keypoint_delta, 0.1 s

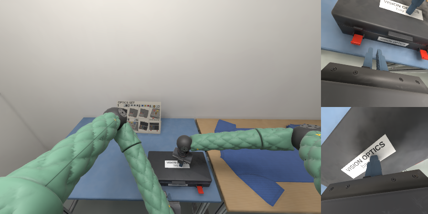R 132 741 439, 0 100 0, 90 0 -44, 0. L 34 765 271, 1 65 76, 100 0 -2, 11. Base. Camera 838, 0 55 83, 100 0 0

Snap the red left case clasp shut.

R500502500 L475507501496505495505505495 B500500500
